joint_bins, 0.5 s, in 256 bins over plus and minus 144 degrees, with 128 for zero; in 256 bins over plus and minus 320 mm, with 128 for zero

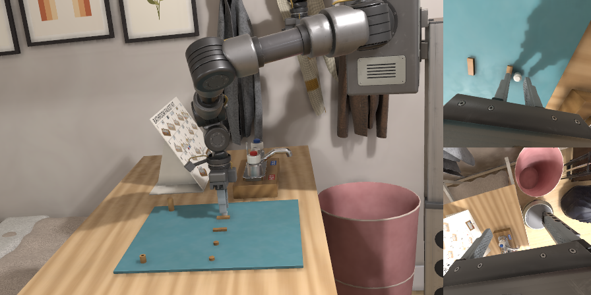R joints 150 57 -132 128 -82 31 -131, 380 -400 410, -1 0 -100, -97 -24 0, 110. L joints 84 33 -124 98 -54 -10 -13, 476 278 38, 0 0 -100, 23 -97 0, 28. Torso joints 927. Base. Camera -57 1492 575, 38 -89 -26, -92 -37 -10

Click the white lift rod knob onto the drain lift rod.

128 128 128 128 128 128 128 255 127 128 128 127 129 128 127 64 128 128 128 128
